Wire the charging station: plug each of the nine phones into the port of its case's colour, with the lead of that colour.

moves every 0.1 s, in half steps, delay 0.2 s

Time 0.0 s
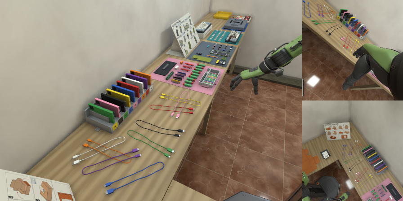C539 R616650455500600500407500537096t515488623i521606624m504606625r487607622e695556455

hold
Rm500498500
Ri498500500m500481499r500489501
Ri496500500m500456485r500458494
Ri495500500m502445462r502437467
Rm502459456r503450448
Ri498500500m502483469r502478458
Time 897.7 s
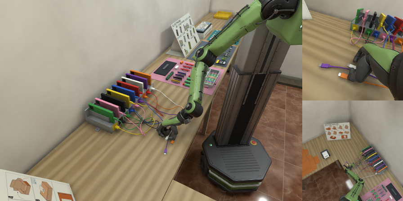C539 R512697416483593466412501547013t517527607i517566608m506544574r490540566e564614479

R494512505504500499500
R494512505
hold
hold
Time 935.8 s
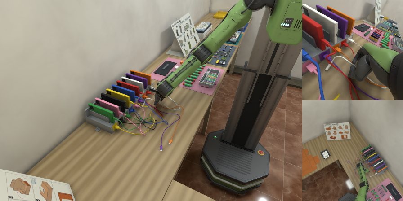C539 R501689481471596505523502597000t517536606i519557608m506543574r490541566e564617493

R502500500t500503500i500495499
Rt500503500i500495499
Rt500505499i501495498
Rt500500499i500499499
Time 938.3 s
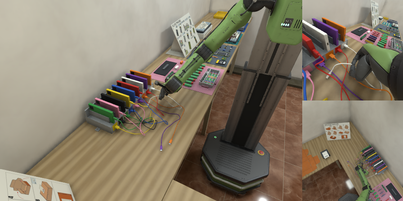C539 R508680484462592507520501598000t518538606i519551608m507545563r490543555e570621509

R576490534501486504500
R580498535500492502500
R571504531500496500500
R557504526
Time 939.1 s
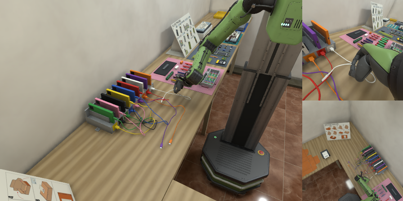C539 R530678494458591503507501600000t518538606i519550607m507545563r490543555e582621530

hold
hold
hold
R494488499500500502500
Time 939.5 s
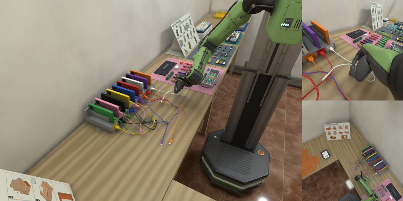C539 R530678494459591503508501600000t518538606i519550607m507545563r490543555e582621530

R487474499501496506500
R485462497500492508500
R489458498498490509500
R492460500498490509500
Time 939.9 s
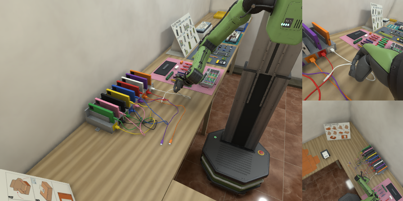C539 R529675494456590502506500600000t518538606i519550607m507545563r490543555e580619531

R496468499499490506500
R498482500499494504500
hold
hold
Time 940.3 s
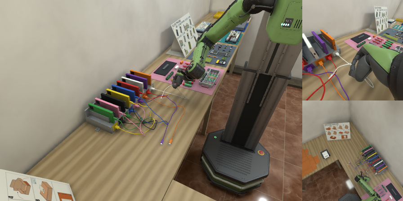C539 R527667493452588498499502600000t518538606i519550607m507545563r490543555e578616535

hold
hold
hold
hold
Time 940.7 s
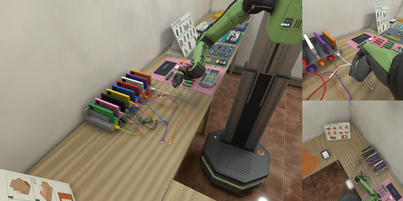C539 R527667493451587498498502600000t518538606i519550607m507545563r490543555e578616535

hold
hold
R488500474499498496500
R474500451496496493500
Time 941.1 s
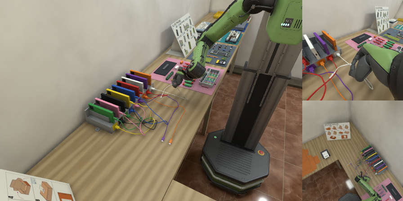C539 R527667493451587498498502600000t518538606i519550607m507545563r490543555e578616535

R470500439496494491500
R476502448498496490500
R486500468499498494500
hold
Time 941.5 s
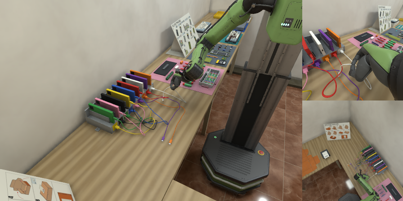C539 R522667483457590494496504600000t518538606i519550607m507545563r490543555e575619525

hold
hold
hold
hold
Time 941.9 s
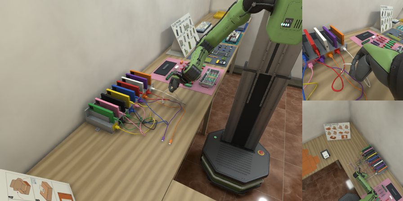C539 R521667482458590494496505600000t518538606i519550607m507545563r490543555e575620524

hold
hold
hold
R496516499501508496500
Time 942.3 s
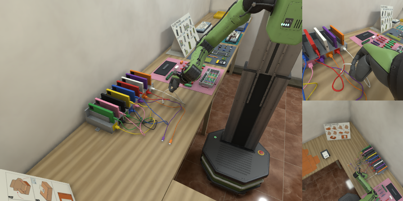C539 R521667481458590494495505600000t518538606i519550607m507545563r490543555e575620524

R489532498504516493500
R479540488504518489500
R471536480503514487500
R467522471502510489500
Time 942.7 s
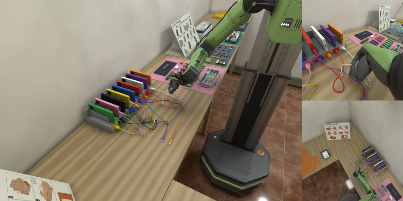C539 R520672482461592498503503600000t518538606i519550607m507545563r490543555e575622517

R467506471500504492500
R477498481499500496500
hold
hold
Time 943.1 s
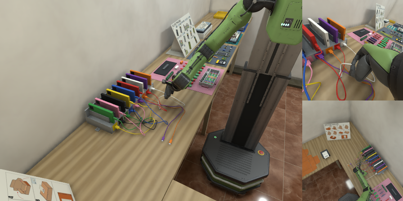C539 R513676476468595501509502600000t518538606i519550607m507545563r490543555e571622507

hold
hold
R500500498
hold
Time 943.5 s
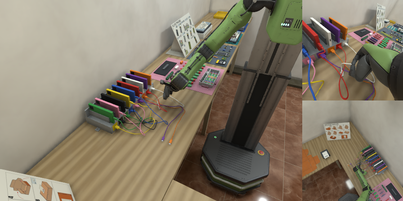C539 R513675476468595501508502600000t518538606i519550607m507545563r490543555e571622507

hold
R518516506500500498500
R535534510499500496500
R548546512499500494500
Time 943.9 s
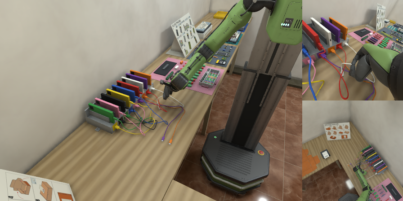C539 R513676476468595501508502600000t518538606i519550607m507545563r490543555e572622507

R547546510499502494500
R543544507499502494500
R532538505499500494500
R519522504
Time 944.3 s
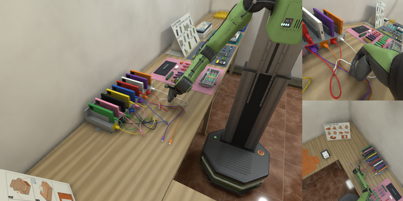C539 R523686478472596500509503600000t518538606i519550607m507545563r490543555e578625509

hold
R500500498
R500500498
hold
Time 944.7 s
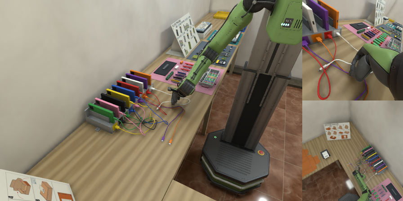C539 R526689479473596500509503600000t518538606i519550607m507545563r490543555e580626510

hold
R496490499500500502500
R489480498501500504500
R483472498501500504500
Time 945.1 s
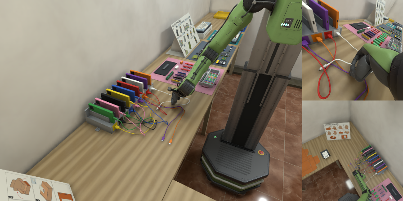C539 R526689479473596500509503600000t518538606i519550607m507545563r490543555e579626510

R483470496501500504500
R483466496501500504500
R485464499501500506500
R493464504500496508500
